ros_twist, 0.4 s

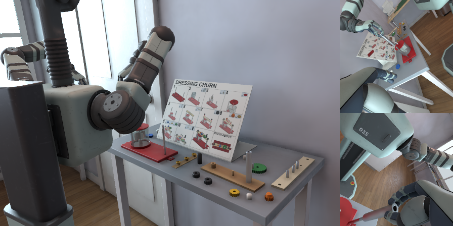R 407 54 252, -3 5 -100, -82 58 5, 10, tips 12 28 104, 20 49 104, 5 51 105, -8 36 46. L 419 381 228, -1 -1 -100, -17 98 -1, 81, tips 12 11 103, 20 -90 104, 5 -89 105, -8 -34 55. Base. Camera -477 -715 469, 81 51 -27, 52 -85 -7

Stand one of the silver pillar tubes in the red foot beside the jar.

right_twist: {linear: {x: -0.001, y: 0.002, z: -0.023}, angular: {x: 0.00, y: 0.00, z: 0.00}}
right_gripper: {position: 0.000}
right_thumb: {thumb_x: 0.000, thumb_y: 0.000, thumb_z: 0.000}
right_index: {index_x: 0.000, index_y: 0.000, index_z: 0.000}
right_middle: {middle_x: 0.000, middle_y: 0.000, middle_z: 0.000}
right_ring: {ring_x: 0.000, ring_y: 0.000, ring_z: 0.000}
left_twist: {linear: {x: 0.000, y: 0.000, z: 0.000}, angular: {x: 0.00, y: 0.00, z: 0.00}}
left_gripper: {position: 0.081}
left_thumb: {thumb_x: 0.000, thumb_y: 0.000, thumb_z: 0.000}
left_index: {index_x: 0.000, index_y: 0.000, index_z: 0.000}
left_middle: {middle_x: 0.000, middle_y: 0.000, middle_z: 0.000}
left_ring: {ring_x: 0.000, ring_y: 0.000, ring_z: 0.000}
cmd_vel: {linear: {x: 0.000, y: 0.000}, angular: {z: 0.000}}
